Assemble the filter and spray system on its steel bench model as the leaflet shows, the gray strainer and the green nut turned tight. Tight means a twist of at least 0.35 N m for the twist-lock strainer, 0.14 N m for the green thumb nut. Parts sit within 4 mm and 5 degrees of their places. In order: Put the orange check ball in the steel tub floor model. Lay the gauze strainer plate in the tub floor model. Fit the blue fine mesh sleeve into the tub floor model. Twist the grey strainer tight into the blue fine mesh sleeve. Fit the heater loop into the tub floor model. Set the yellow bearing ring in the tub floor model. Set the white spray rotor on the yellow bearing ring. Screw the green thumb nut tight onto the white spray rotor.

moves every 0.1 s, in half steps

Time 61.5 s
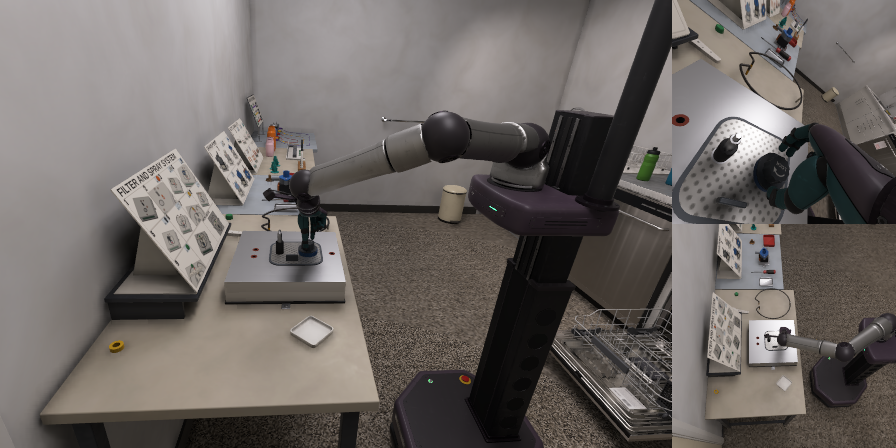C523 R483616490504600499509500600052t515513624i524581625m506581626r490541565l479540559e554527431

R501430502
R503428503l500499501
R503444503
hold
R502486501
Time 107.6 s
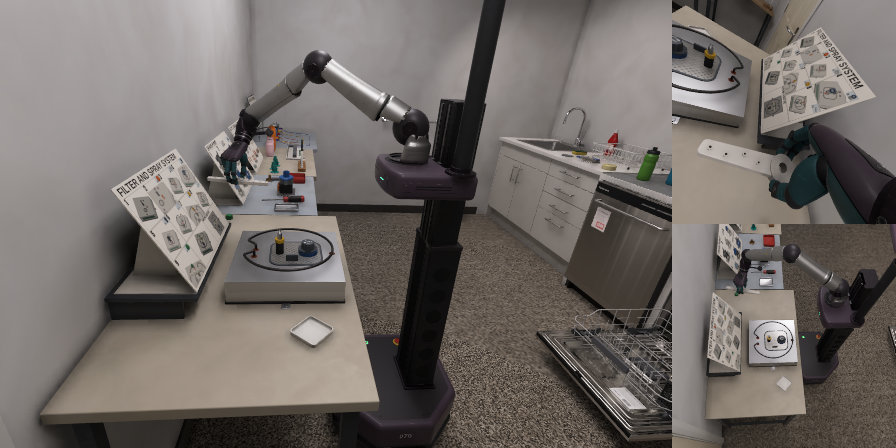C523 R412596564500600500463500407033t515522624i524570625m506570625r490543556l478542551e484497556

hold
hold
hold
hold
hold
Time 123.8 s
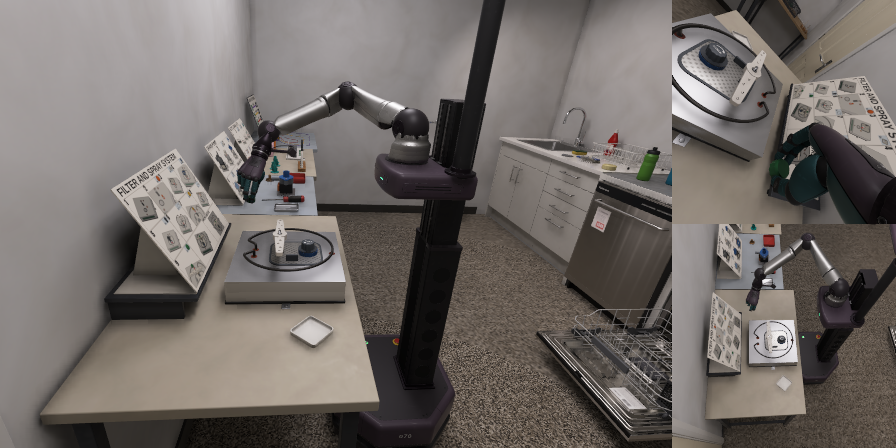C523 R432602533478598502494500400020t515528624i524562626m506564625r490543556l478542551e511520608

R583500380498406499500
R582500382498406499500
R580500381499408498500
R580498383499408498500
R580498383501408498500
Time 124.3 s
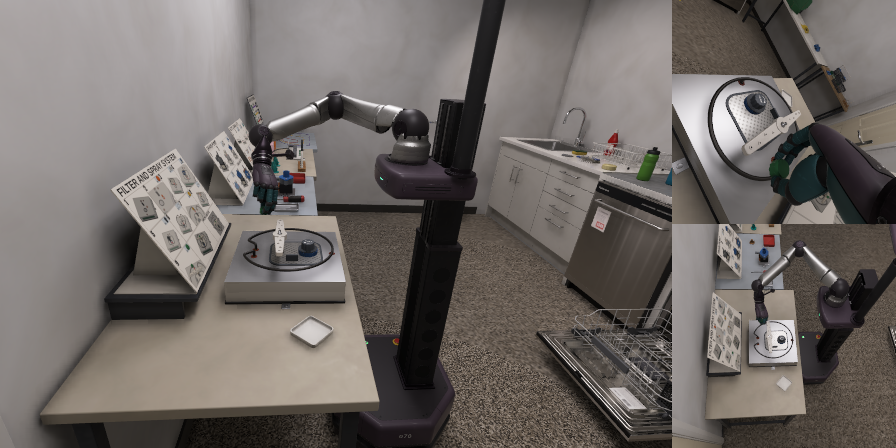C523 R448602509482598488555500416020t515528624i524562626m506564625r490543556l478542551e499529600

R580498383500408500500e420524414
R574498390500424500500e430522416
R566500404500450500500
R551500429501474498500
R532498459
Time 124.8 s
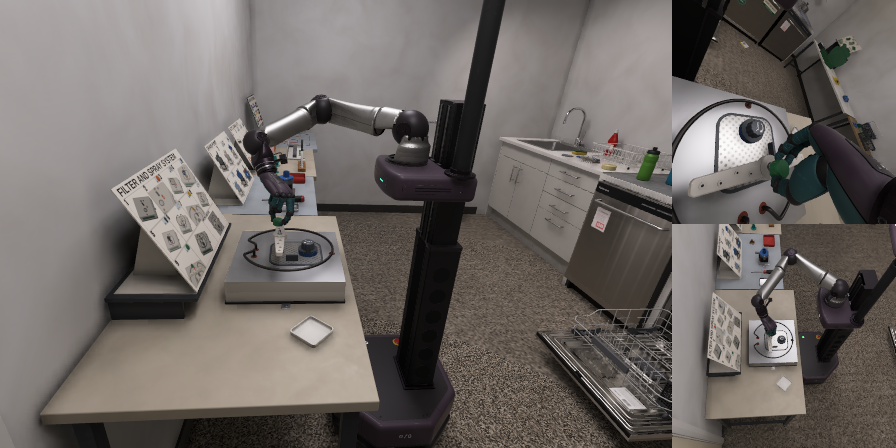C523 R461602490488598482584500445020t515528624i524562626m506564625r490543556l478542551e487532585

hold
hold
hold
hold
R502508501
R500516500498500499500
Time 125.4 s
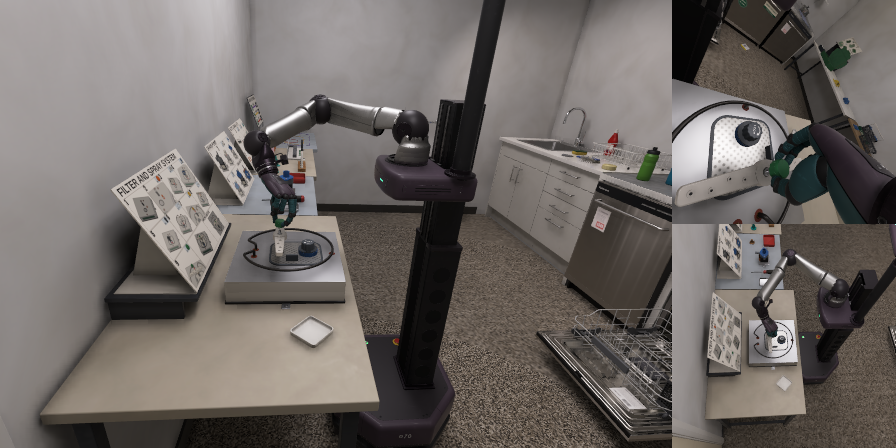C523 R463602488489598482584500446020t515528624i524562626m506564625r490543556l478542551e486532584

R500522500
R500522500
R502520501t503517495i498489496
R504516501
R504512501
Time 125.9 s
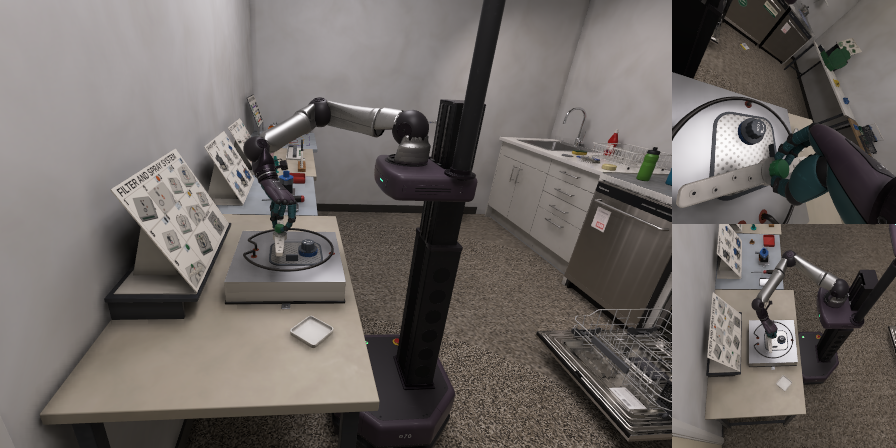C523 R462607488489598481584499446020t515528624i524562626m506564625r490543556l478542551e485534583

hold
R502502501
hold
hold
R504500499499532502500
R505500497501568502500e531474544
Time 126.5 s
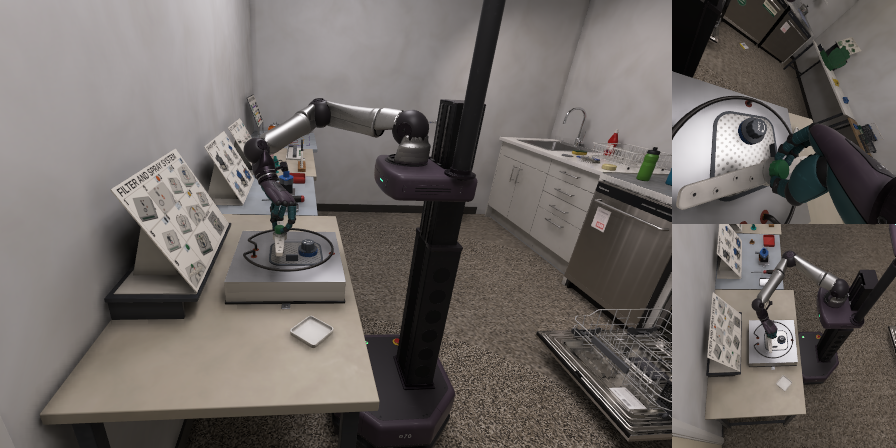C523 R462607488489598482582499443020t516527624i524561625m506563624r490543556l478542551e486534584

R505500495501604502500
R506500493499622502500
R504500495498612501500
R504500495496592501500
R504502495498574501500
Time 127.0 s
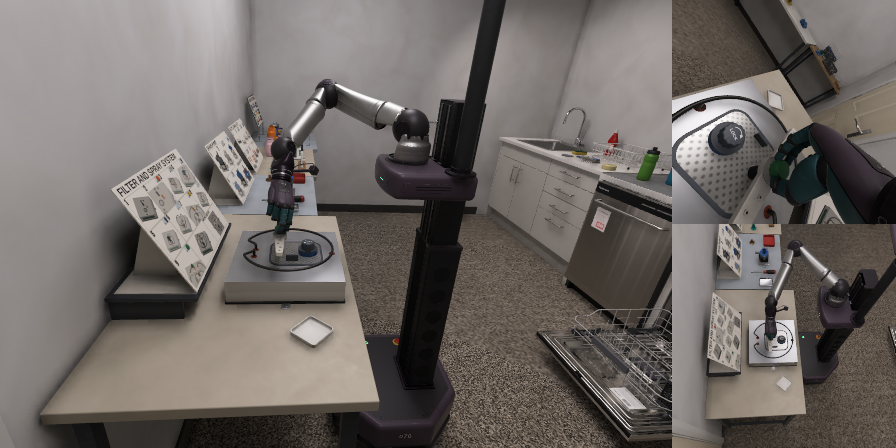C523 R462608487479598495525500403020t516526625i524561625m506563624r490543556l478542551e492516588

R504502495498566499500t501519495i498492498
R505504495500562500500
R505502495498558499500e516318268
R501498496498556501500
R497494495497556503500t507519495i499495498
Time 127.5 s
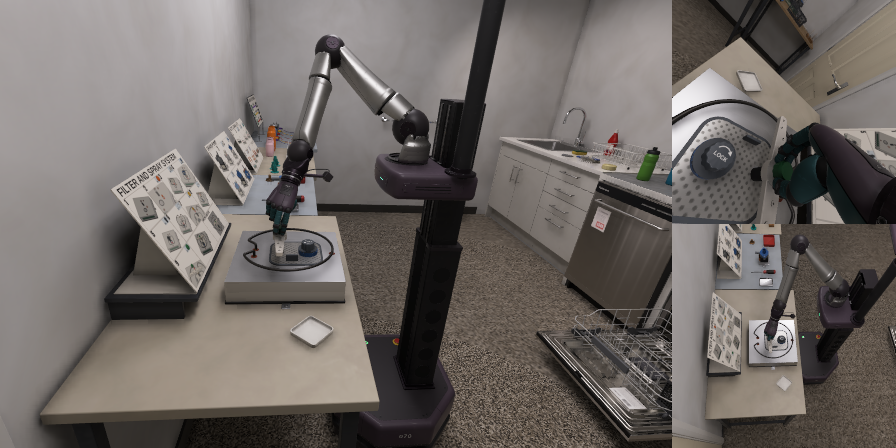C523 R463609487480598504484500401019t511527624i523558625m506564624r490543556l478542551e494483556

R495492496499556504500
R495492496499554504500
R495494496501562502500
R495494496501578502500
R495494495501592502500
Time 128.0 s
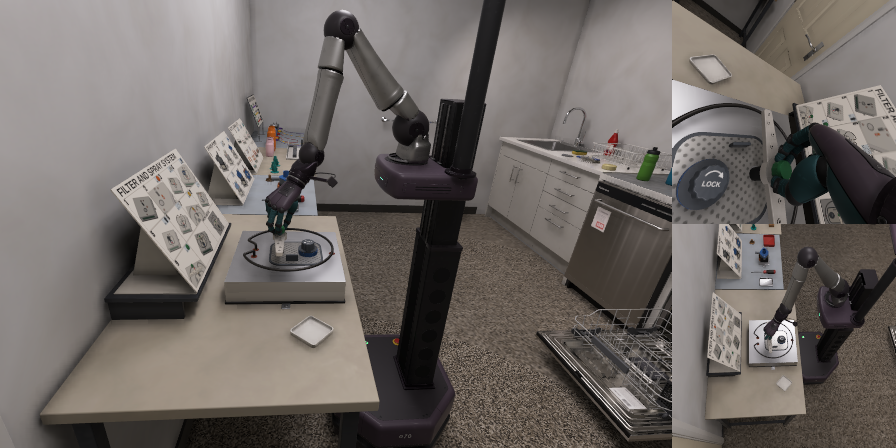C523 R462608487483598511445500416019t515527624i524560625m506564625r490543556l478542551e502473524

R495494496501598504500
R495496496501596504500
R494496498501592504500
R494496498501582502500
R496494499501564502500
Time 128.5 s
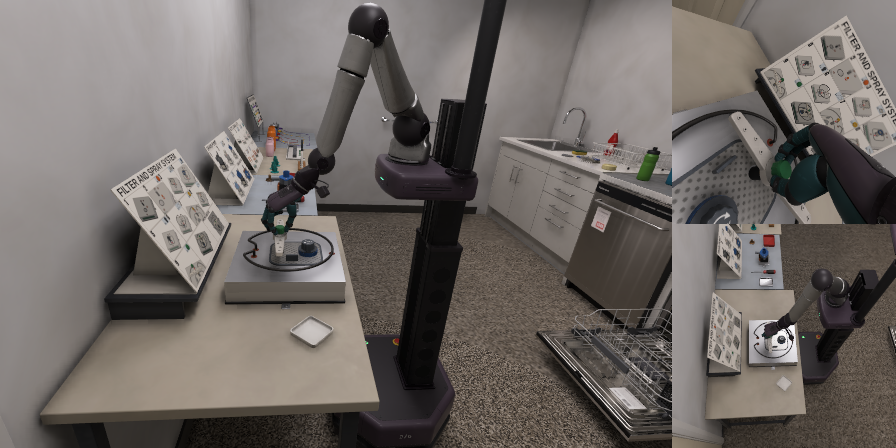C523 R462608487493598521406500466019t516528624i524560625m506564625r490543556l478542551e518474493

R497494497499546502500t502518495i498492498m500492496
R498496499499532502500e563528428
R500498500499526502500
R501502504502526501500
R501500504501524502500e607582390
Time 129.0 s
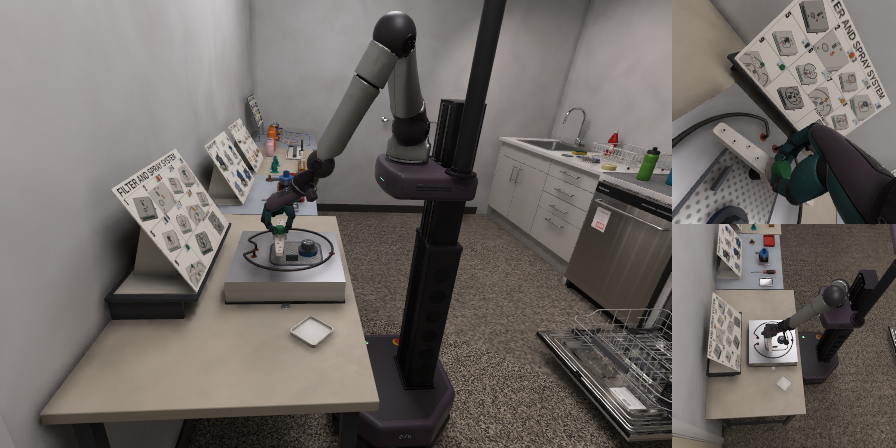C523 R461608487499598522400501491019t516528624i523561626m506564625r490543556l478542551e532480476

R502508509500524500500e637636365
R499500504499522502500e662688362
R499494498499520504500t500517495e648684391
R497492495499520504500e601640434
R497494497499522502500e561596465
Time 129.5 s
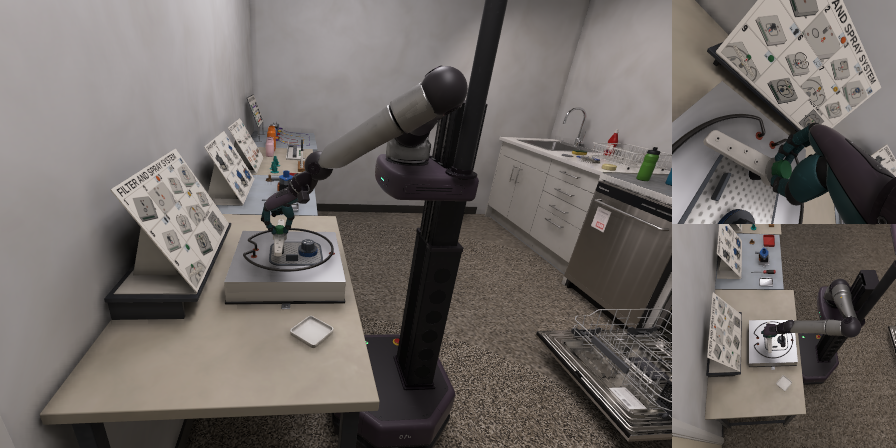C523 R461608487501598522400500506019t515528624i523561625m506564625r490543556l478542551e558508454

R498494499499524502500
R496496501502538501500
R495496503500560500500
R495496505502580501500e519638483
R494494507502600501500t504518495i499493498
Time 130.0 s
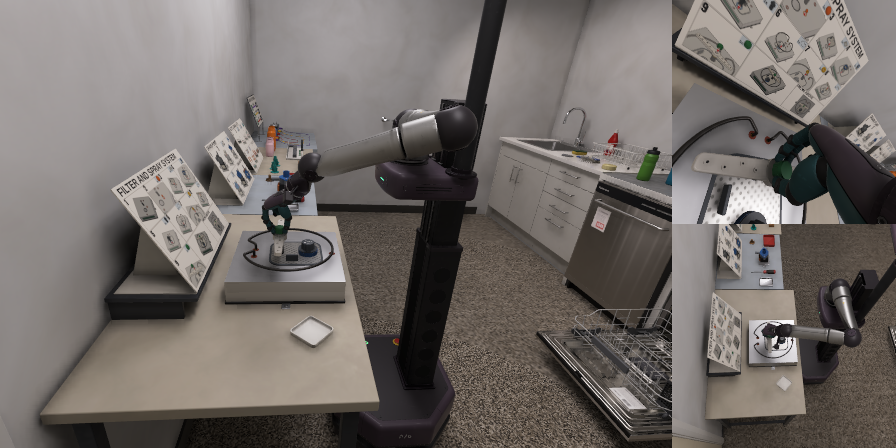C523 R461608486508598519407501536019t513528624i523560625m506565625r490543556l478542551e565527450

R494494507504620501500
R495494509504636501500e408576502
R497496512504644501500e381552509
R499494512504636501500t505516495m500489496e373526515
R501494513502616499500e381506519
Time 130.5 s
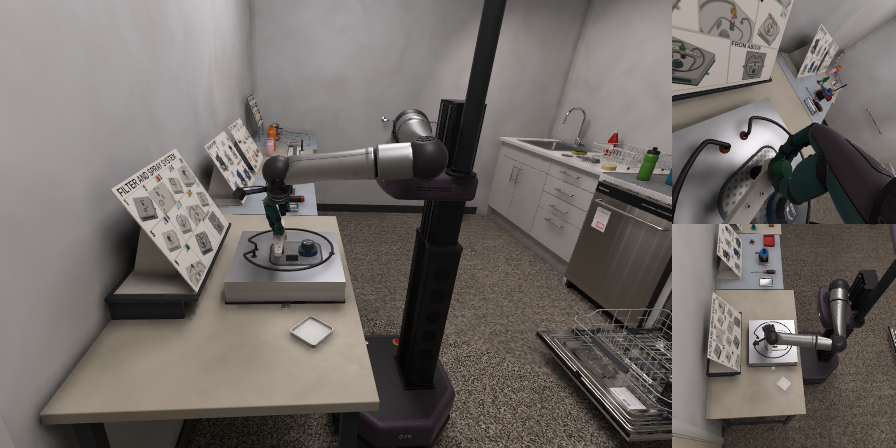C523 R460608487520598507468500595019t513529624i523561626m506566625r490543556l478542551e549543450

R502494509502584499500
R502494507501550498500
hold
Ri498490496
hold
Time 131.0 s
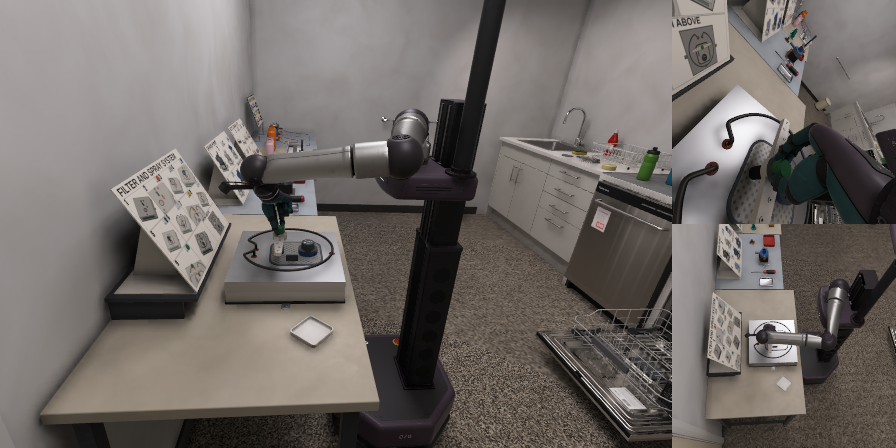C523 R461608488522598500504499600019t516529624i524562626m507565625r490543556l478542551e538542452

R501496502500502500500
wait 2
Rt501508498i499495499m500495498
Rt500501500i500500501m500500501
Rt500498500i500502500m500502500
Rt500496500i500504500m500504500
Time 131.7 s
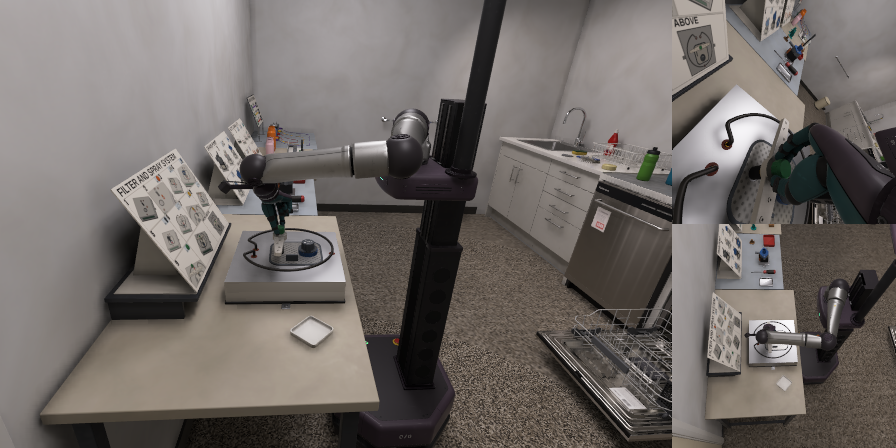C523 R460608488521598500505499600023t515527624i524564626m507568626r490543556l478542551e538542452

Rt500491500i500511499m500508499r500499502l500499501
Ri500511499m500508499r500500504l500500503
R501498502t500496500i500507499m500503500r500499504l500499503
Ri500501500l501498506
R504496501496480505500r500497504
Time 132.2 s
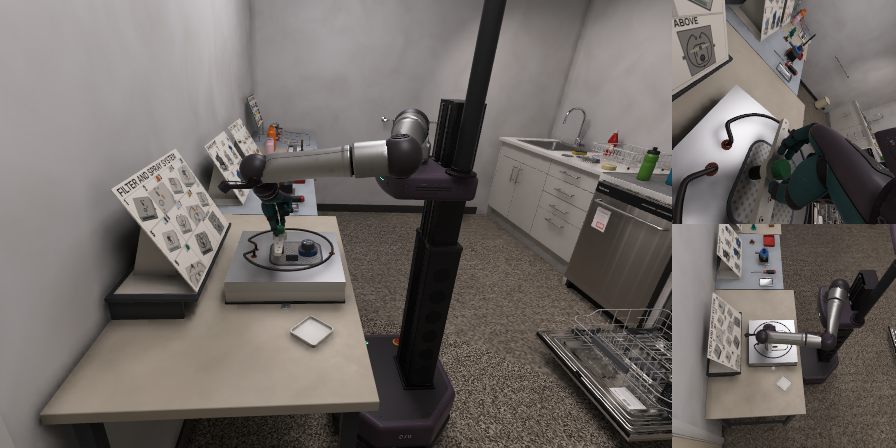C523 R460608488522598500505499600039t515520624i524574625m507574625r490542561l478540556e538542452

R508492500492444512500r500498504l500500503e581496483
R513492499488404520500r500499505l500500502e628488479
R512492501485376523500r500500502
R509492505483370522500r500500502e629448492
R505492505487382517500e585428501
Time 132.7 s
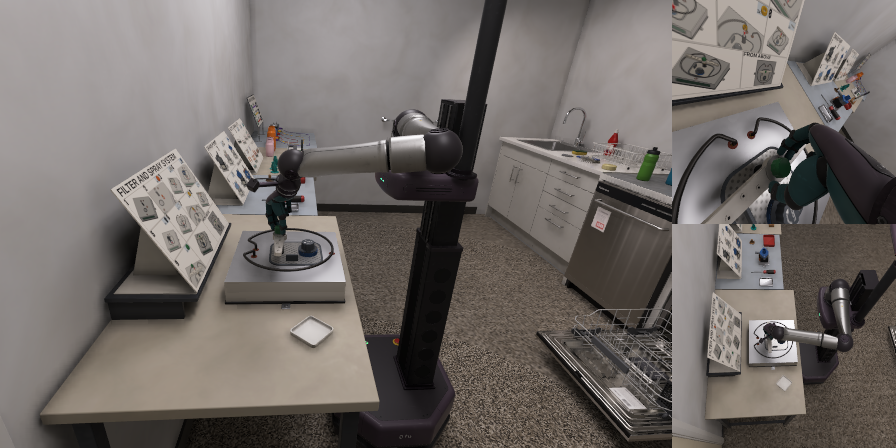C523 R461607487511599500447506585038t515520624i524573626m507574625r490540565l478540559e558537449

R502494507488398513500e542410505
R502496507491410510500e500376515
R502496507493418509500
R502496507496426505500
R502496507499432504500
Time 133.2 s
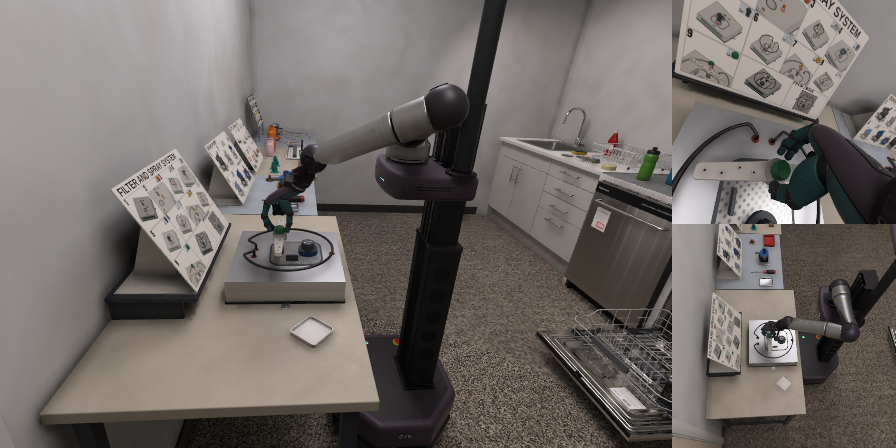C523 R461607487506600498405507531038t515520624i524573626m507574625r490540566l478540559e558514452

R502498507501434502500
R501498504501428502500
R499498502501410502500
R498496499499392502500
R498496499499374504500e418568496
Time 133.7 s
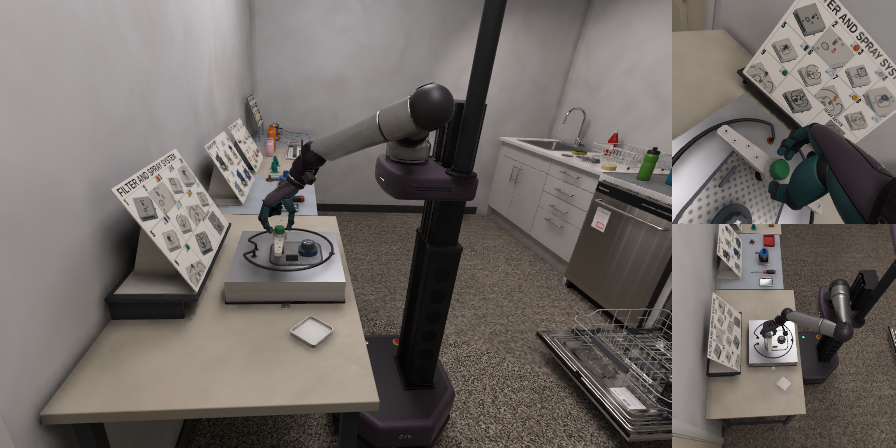C523 R462607487507600502402507481038t515520624i524573626m507574625r490540566l478540559e551515453

R498496499497360503500
R500496500497350503500e376552520
R502496501498348501500e379548527
R506500502498362499500
R507502504497384497500e418540525
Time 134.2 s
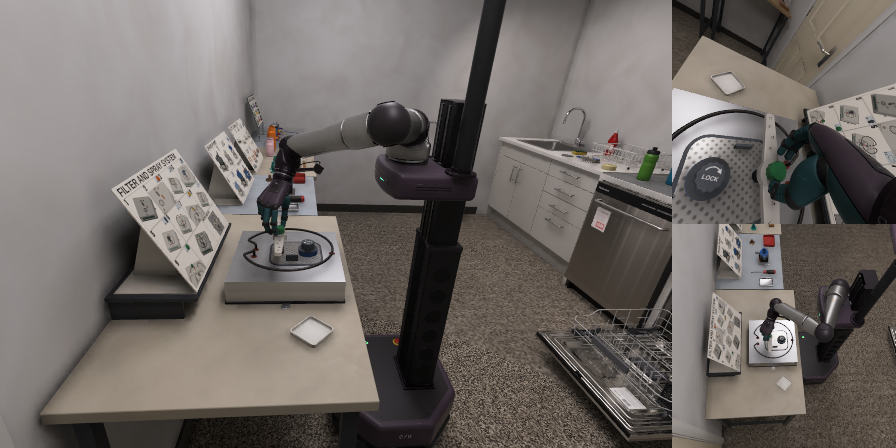C523 R461607487500600506469506405038t515520624i524573626m507574625r490540566l478540559e529525455

R507504504497422497500
R505502504499456498500
hold
hold
hold
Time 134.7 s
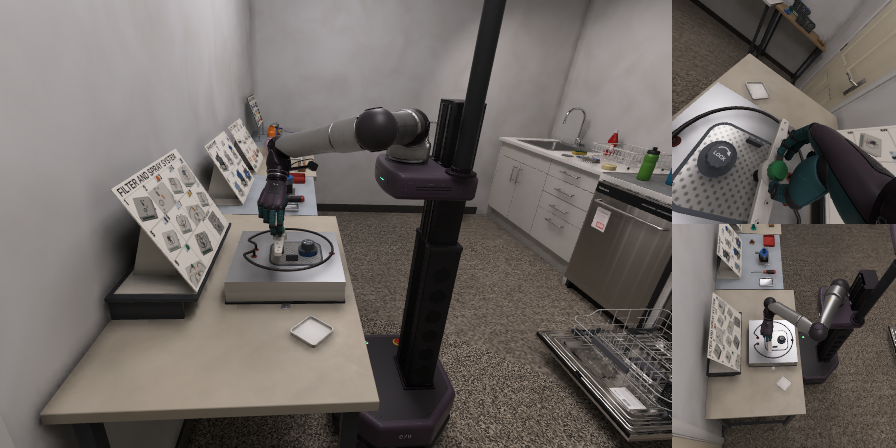C523 R461607487500600506495506400038t515520624i524573626m507574625r490540566l478540559e523529458

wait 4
R503498505
hold
hold
hold
R501500502t500503500i500496500m499496500
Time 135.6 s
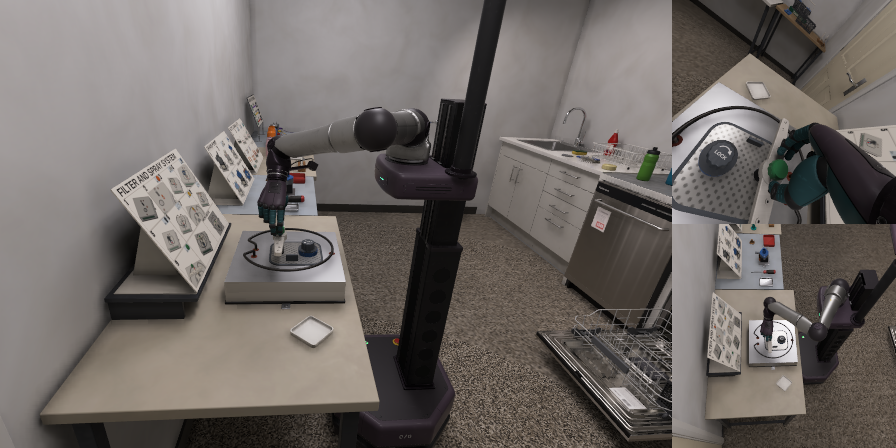C523 R461607487500600506495506400038t515520624i524573626m507573625r490540566l478540559e522529458

Rt500505500i500495500m499495500
Ri500494500m500495500
Rt499504500i500494500m500495500
Rt499499500i500494500m500495500
Ri500494500m500495500
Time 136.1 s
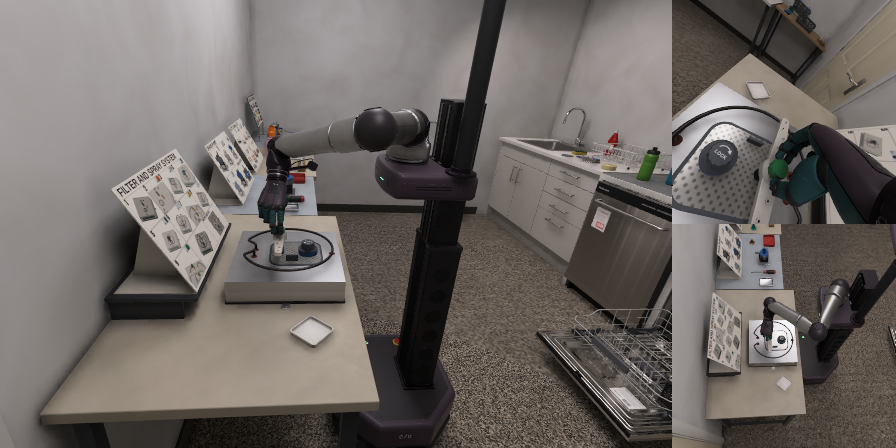C523 R461608487500600506495506400026t515523625i524564626m506565626r490540566l478540559e522529458

Rt500499500i500499500m500495500
Rm500495500
Rm500494500
Rt500507499i499495499m500497499r500500499
Rt501512498i499492498m500496497r500500497l501500498
Rt501516496i499491497m500494496
R501498502500502500500t501512497i499493498r500500497l501501497
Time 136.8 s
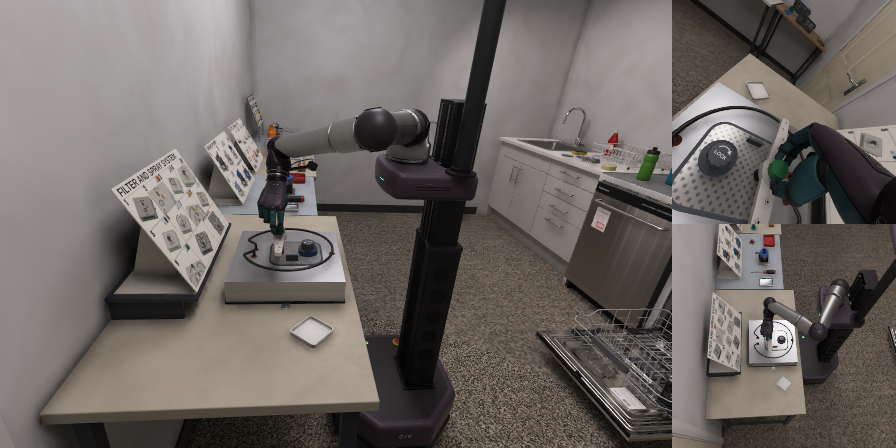C523 R461608487500600506495506400022t515525624i524562626m506561625r490540564l479540558e522529458

R501498502500526500500r500500497
R501498502500558500500r500500497l501500498e535480487
R501498502500596500500r500500497l500500498e565472476
R501498504500622500500
R501498504499638502500t502514497i499492498r500501497l500500498e612462471
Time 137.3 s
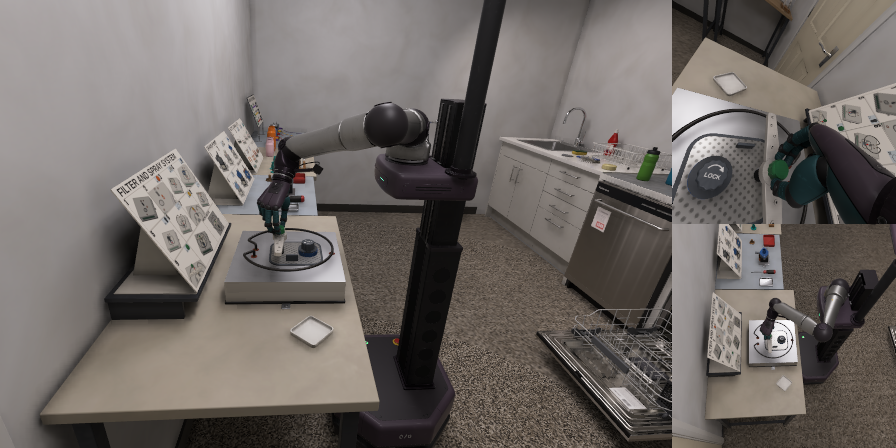C523 R461608487503600505454506412022t514524624i524562625m507561625r490540560l479540554e530525455

R501498504499646502500t503516496l500501498
R503498505499644502500t504518495i498491497m499493497r500501498l500501498e623450484
R505498505499638502500r500501498l500501498
R505498505501620502500t505517496
R503498503501594502500r500501499e533408524
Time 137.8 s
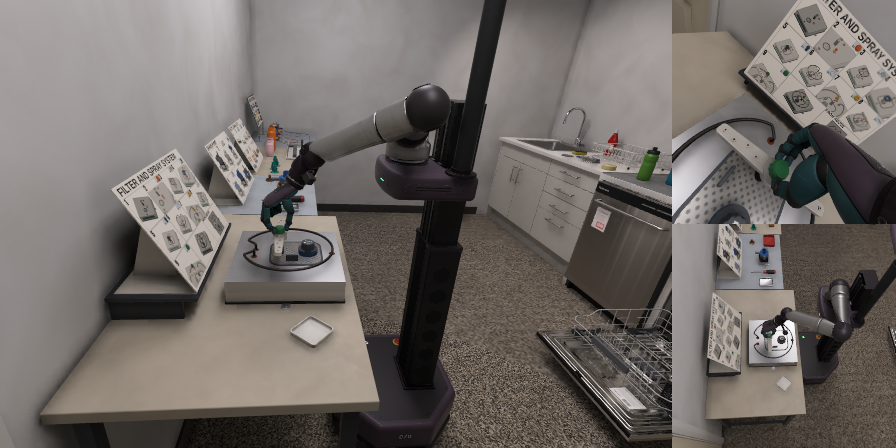C523 R461608488507600500401507487021t514526624i524562626m506562625r490541557l478542551e550514453

R503498503501568502500e499400535
R504498501501554502500e473396546
R502496499501546502500i498489496r499502499e471414544
R501496498499542502500
R501498498499542502500
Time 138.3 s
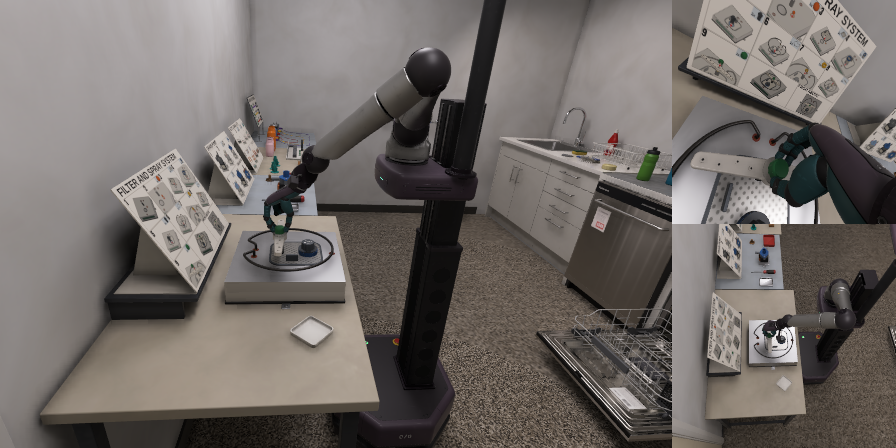C523 R461608488505600499404506528021t515526624i524563625m506561625r490543556l478542551e548497460

R501498498500554500500
R502498499500568500500
R502496499502582501500
R502496501502596501500e538646467
R502496501502616499500
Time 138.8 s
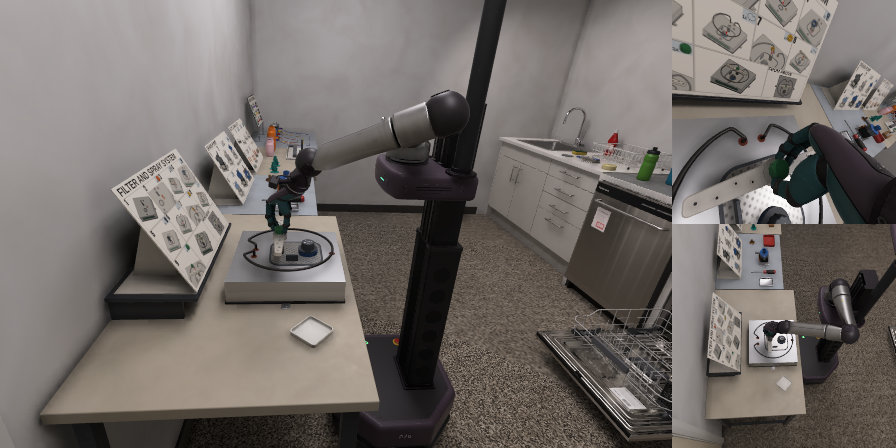C523 R461608488504600495427506568021t514526624i524562625m506562625r490543556l478542551e560521451

R504496499502634499500e461604489
R504498499502646501500
R502498499502650501500
R502496499502650499500e382528515
R502496499501642498500
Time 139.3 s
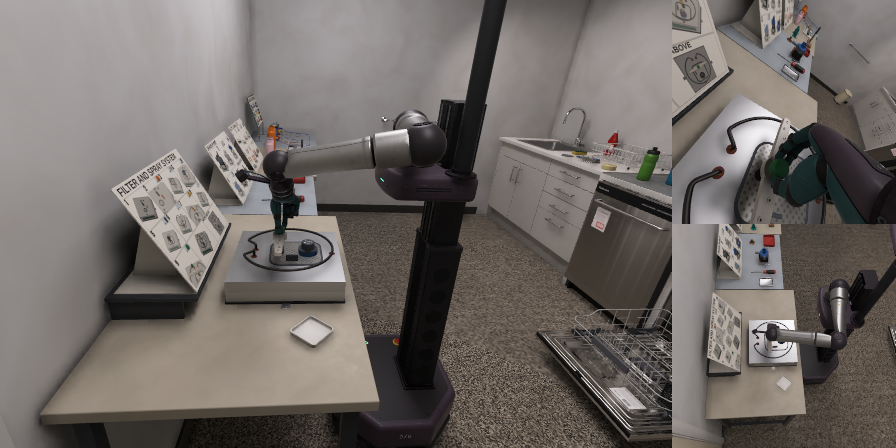C523 R462608488499600494505506600021t514527624i524563625m506562625r490543556l478542551e547535450

R502496499501624498500
R501496498501596498500
R500496500499558498500e446500516
R500496500
hold
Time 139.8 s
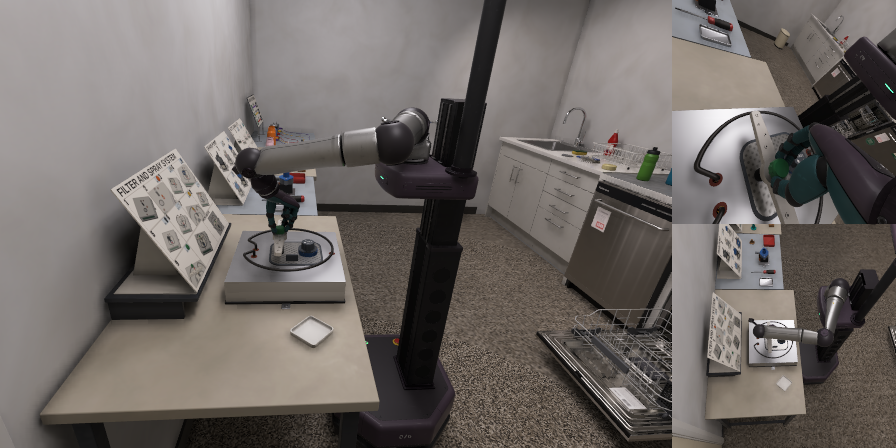C523 R462608488496600497569505572021t515527624i524563625m506562625r490543556l478542551e532535454

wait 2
R500496500500500500500t502512497i498490497m500494498
Rt501504499i499496499m500498499
Rt500499500i500501500m500501500
Rt500497500i500503500m500503500
Rt500495500i500504500m500504500
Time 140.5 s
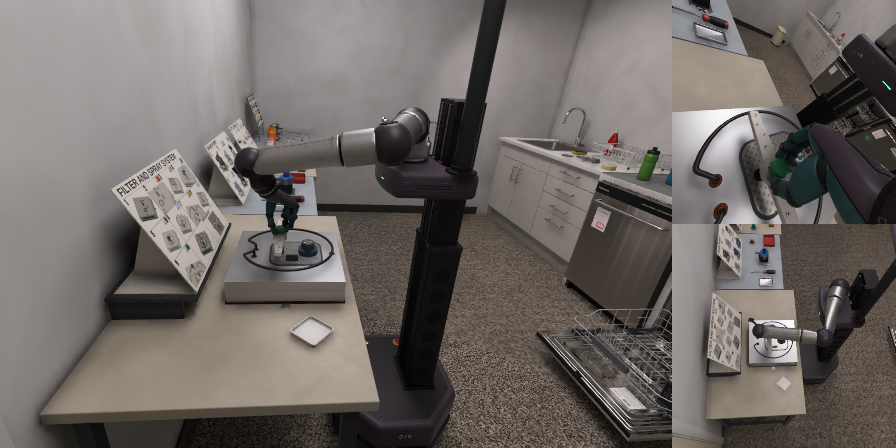C523 R462608488496600497570505571025t515525624i524566626m506565626r490543556l478542551e531535454

Rt500493500i500509499m500510499r500499502l500499501
Rt500496500m501511499r500498506l501498505
Ri500504500m501506500r500498504l501499504
R501498502500496500500m500501500r501497504l500499503
R501496504500468500500r500499505l501498503
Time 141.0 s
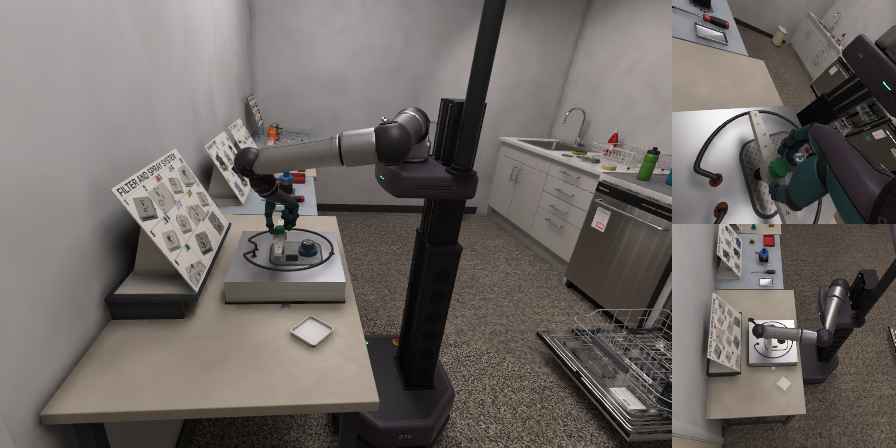C523 R462608488496600497570505572040t515520624i524574625m506575625r490540561l478540555e531535454

R501494504500430500500m500499500e557504482
R501494502500396500500l501499502
R501494502500372500500r500500502l500500501e613504475
R501496502500360500500r500500501l500501501
R499496504502354501500e618486487
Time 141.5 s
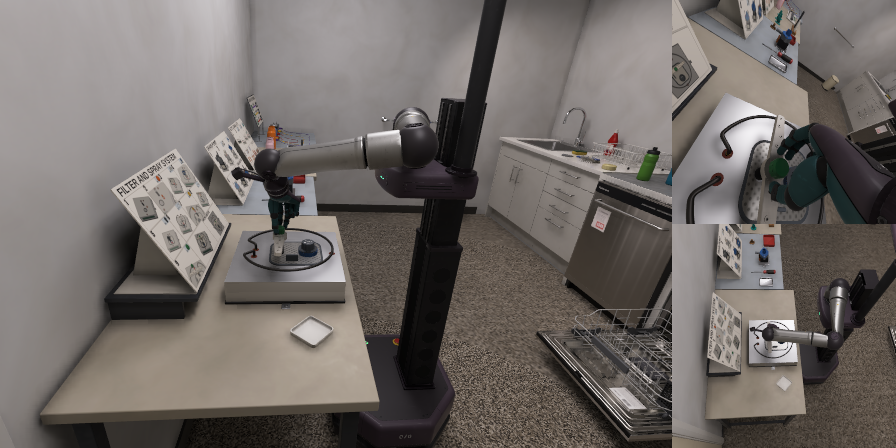C523 R462607488500600494510506599039t515520624i524574626m506574625r490540566l479538558e547535450

R499496504501354502500l500501501
R499496502501356502500e579434501
R501496502503374503500
R501496504503394503500
R501498504501410502500
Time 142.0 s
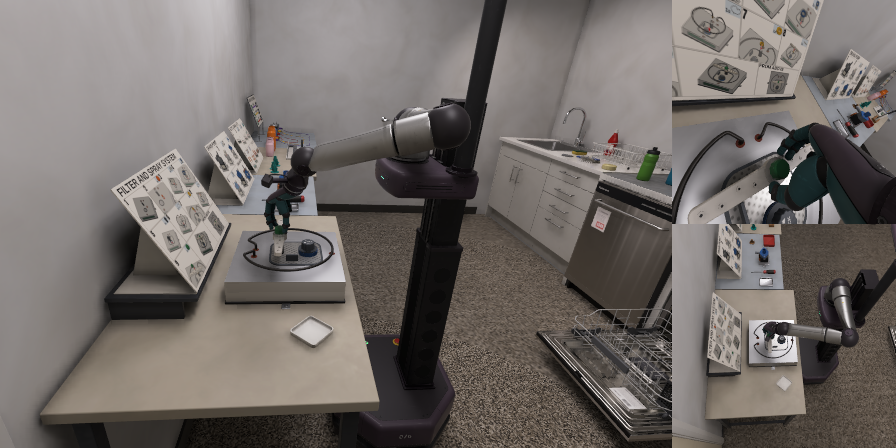C523 R461607487505600496427507567039t515520624i524574626m506574625r490540566l478539559e560522450

R501498504501420502500e445362541
R501498504501432504500e426348558
R503496505501444504500e422368564
R503496505501452502500e444416547
R503496505502456501500
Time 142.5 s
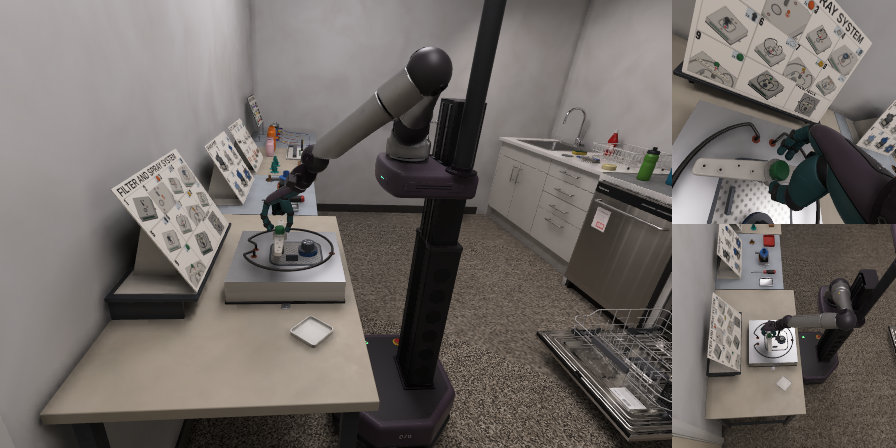C523 R461607487505600498404506527039t515520624i524574626m506574625r490540566l478539559e547495460

R503498503502456501500e509534482
R502496501500456500500
R500496500499448502500
R500498500499422502500
R498498499499394502500
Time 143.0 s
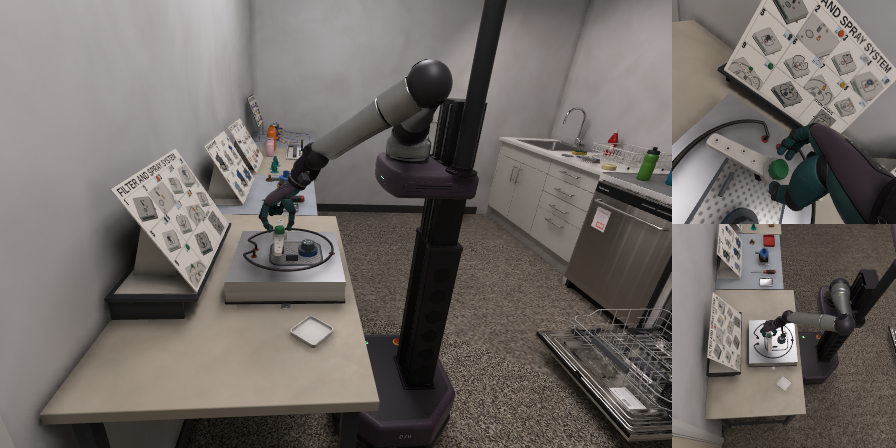C523 R462607488506600501400506493039t515520624i524574626m506574625r490540566l478539559e548505456

R498496499499370502500e418562496
R500496500498358501500
R502496501498354501500
R504498501496356501500e383540532
R505500504496372499500
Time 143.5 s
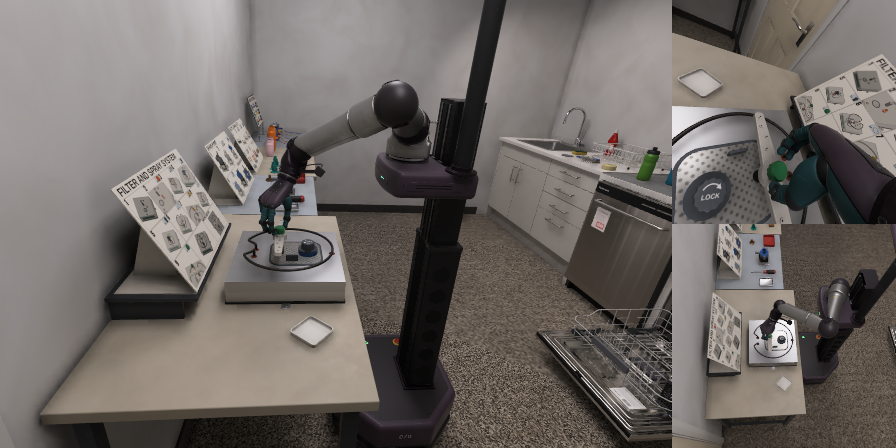C523 R461607487502600506447506415039t515520624i524574626m506574625r490540566l478539559e530515457

R505502505496396499500
R505502505499432498500e454524516
hold
hold
hold
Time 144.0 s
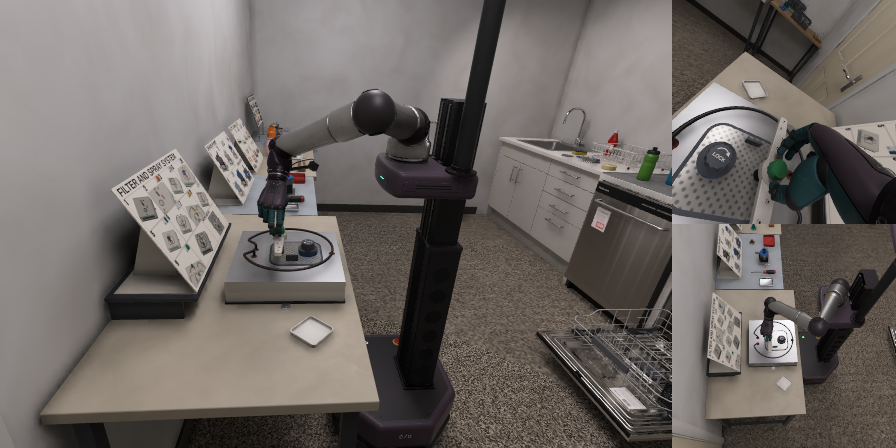C523 R461607487500600506491506401039t515520624i524574626m506574625r490540566l478539559e521520460

R501500502500498500500
hold
hold
Rt500504500i500495500m500496500
hold
Rt500504500i500494500m500495500
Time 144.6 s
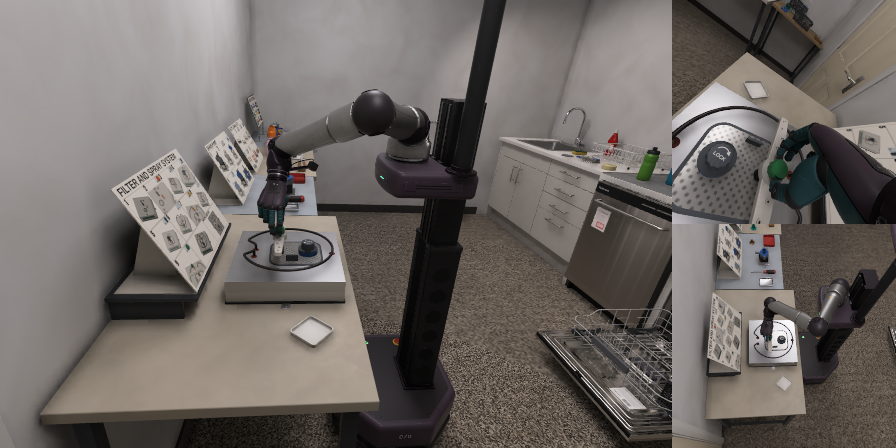C523 R461608487500600506492506400033t515522624i524570626m506571625r490540566l478539559e520520460

Rt500503500i500494500m500496500
Rt500500501i500494500m500496500
Rt500498500i500494500m500496500
Rm500496500
Ri500500499m500496500
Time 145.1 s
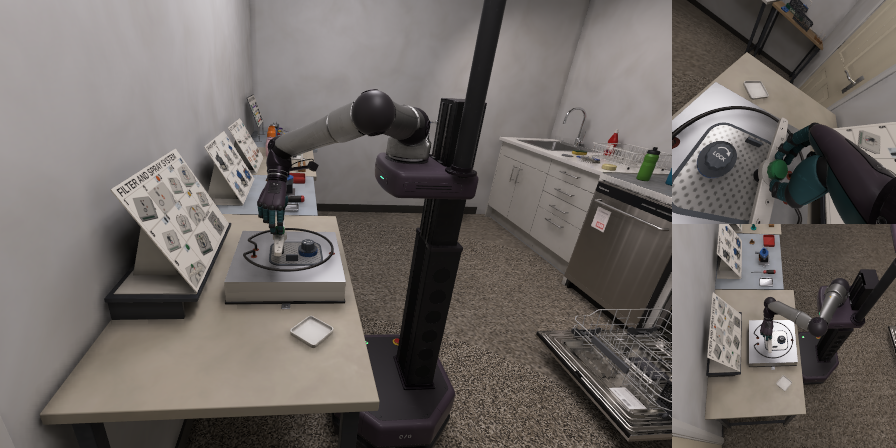C523 R461608487500600506492506400027t515522624i524563626m506565625r490540566l478539559e520520460

R503498503m500495500
Rm500495500
Rm500498500
Rt501507499i499497499m500498498
Rt501514498i499494499m500495497r500500497l501500498
Rt501515497i499493499m500494497
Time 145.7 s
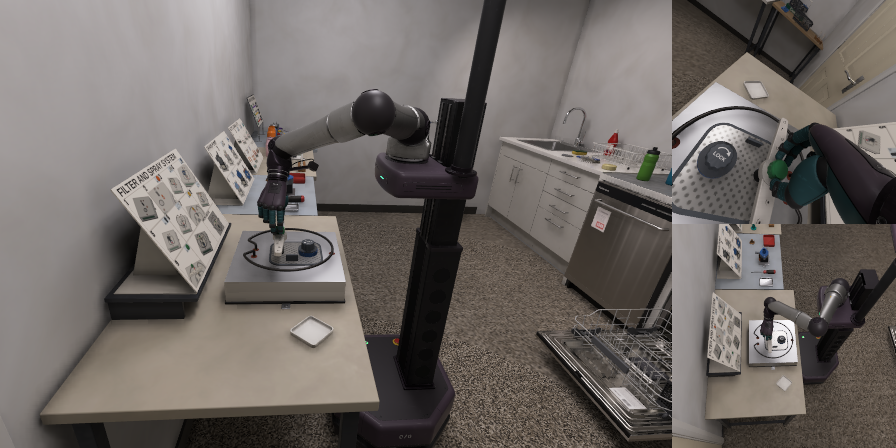C523 R461608487500600506492506400023t515524624i524563625m506561625r490540565l479539559e521520460

R501498502498506499500t501510498i499495499m500495498r500500497l501501497
R501498502500532500500t501511498i499494498m499494498r500500497
R501498502500566500500l501500498e537482487
R501498502500600500500r500500497l500500498
R499498504500626500500e591468471
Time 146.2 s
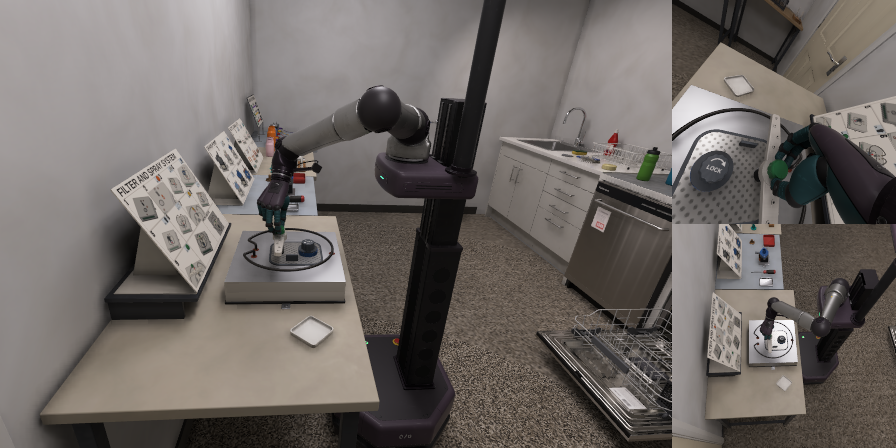C523 R461608487502600505464506407022t514525624i524562625m506560625r490540561l479540555e525517459

R501498504499640502500t503512497r500501497l500500498
R501498504499646502500t503514497i499494499m500494498r500501497l500501498
R503498505499644502500t503516496i499493498l500501498
R505500505499640502500t504517496m500493497r500501498l500501498
R505500504501614502500i498492498
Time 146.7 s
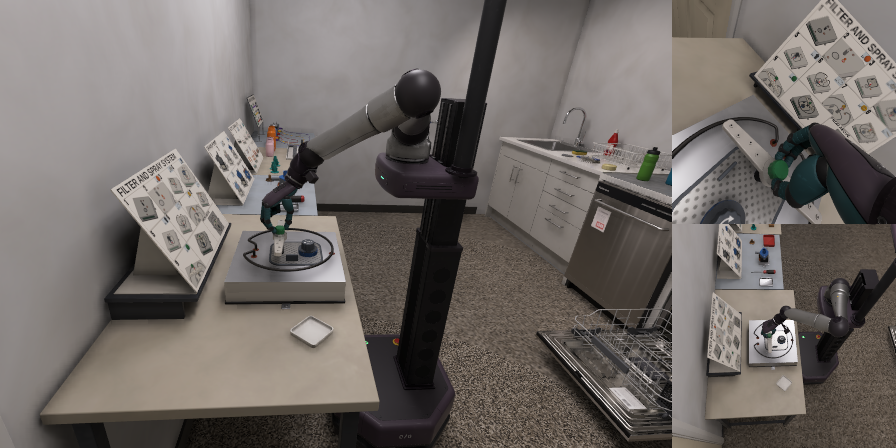C523 R461608488507600501403507477021t513525624i524562625m506561625r490541557l478541552e544506456

R504498501501580502500r500501499l500501499
R502498501501552502500
R502500501501538502500e480440536
R502498499501534502500t503515496r499502499e473446536
R501498496499530502500
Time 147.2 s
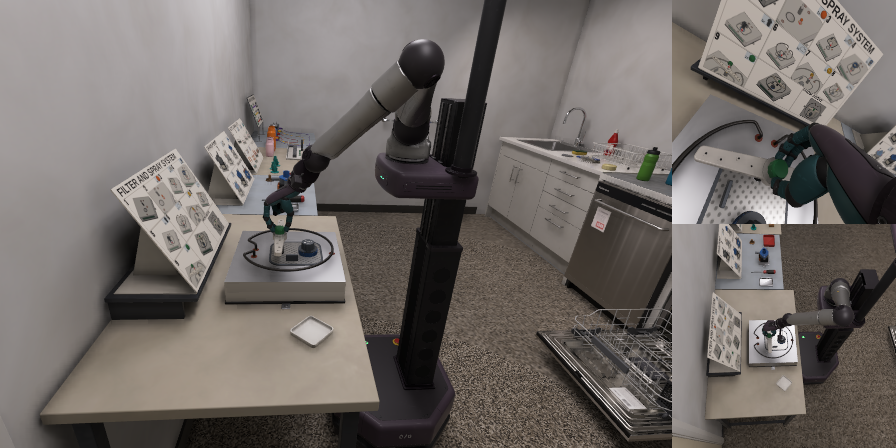C523 R461608488506600499402506520021t514526624i524563626m506561625r490542556l478542551e544492463

R501498498499530502500e512504495
R501500498500530500500
R502500501500530500500
R502500501500536500500
R502500501500554500500
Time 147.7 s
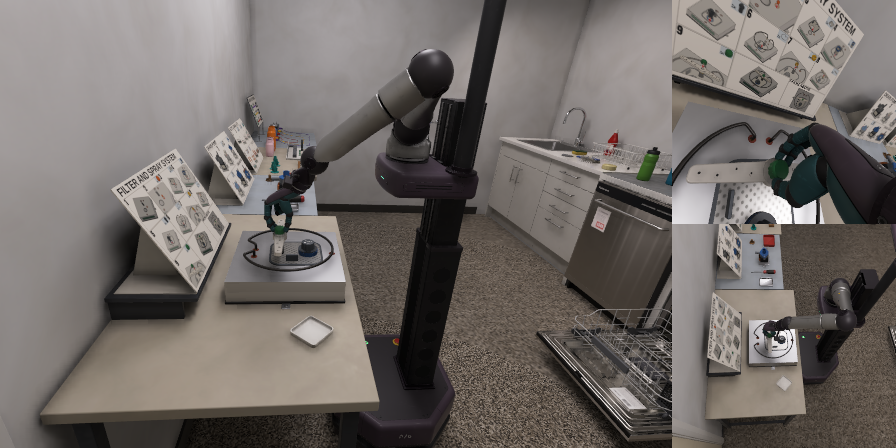C523 R461608488505600498409505541021t513526624i523563626m506561625r490543555l478542551e550500458

R502498501500572500500
R502498499502590501500
R504498499502610499500t506515496
R504498499502630499500e475618485
R504498499502642499500
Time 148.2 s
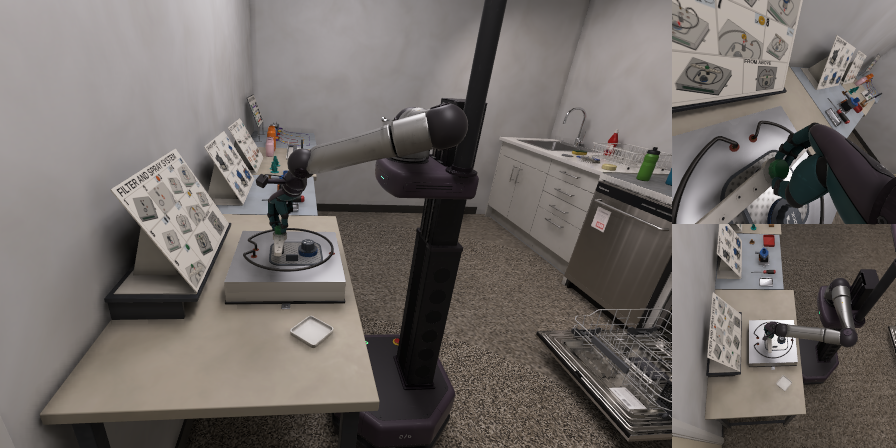C523 R461608488503600495450506587021t513526624i523563626m506562625r490543555l478542551e558526450

R504498499502648501500i499490496m500490496e410558504
R502498499502650501500
R502498499501648498500e376520522
R501498498501632498500
R501498498499610498500
